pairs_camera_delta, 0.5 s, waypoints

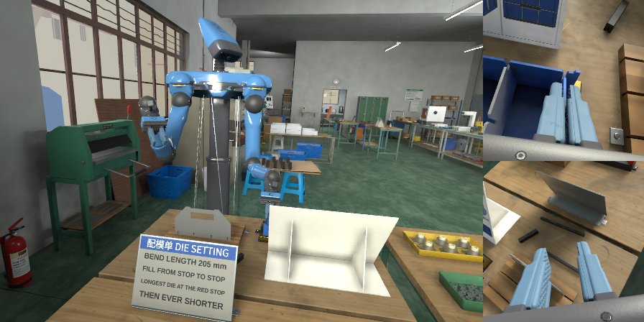R -334 -79 1104, 38 78 -50, -85 8 -51, 32. L 125 261 1260, -15 80 -58, -99 -7 15, 7. Base. Camera 1484, 4 -97 -22

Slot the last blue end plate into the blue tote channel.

R: position x=-1 y=+0 z=+0 rotation rx=+0.0 ry=-0.4 rz=+0.0 | L: position x=+0 y=+0 z=+0 rotation rx=-0.4 ry=+0.6 rz=+0.0 grip=+13 | base forward=+0 left=+0 turn_left=+0.0
